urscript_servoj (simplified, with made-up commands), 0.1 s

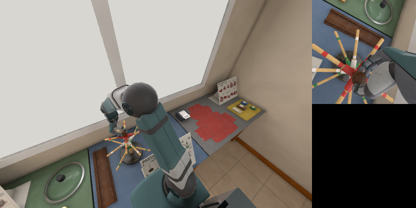R joints -21 26 106 48 -51, 474 140 335, -19 -57 -80, 24 76 -60, 31, tips 16 24 124, 24 70 126, 6 71 125. Torso joints 768. Base. Camera 14 134 966, 65 -35 -67, -48 -88 0
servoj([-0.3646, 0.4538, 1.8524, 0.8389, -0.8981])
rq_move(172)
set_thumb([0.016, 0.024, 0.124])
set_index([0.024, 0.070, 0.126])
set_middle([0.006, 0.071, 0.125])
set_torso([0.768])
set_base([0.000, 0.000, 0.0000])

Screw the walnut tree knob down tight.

servoj([-0.3195, 0.4700, 1.8272, 0.8482, -0.4196])
rq_move(210)
set_thumb([0.017, 0.032, 0.122])
set_index([0.023, 0.064, 0.125])
set_middle([0.007, 0.067, 0.124])
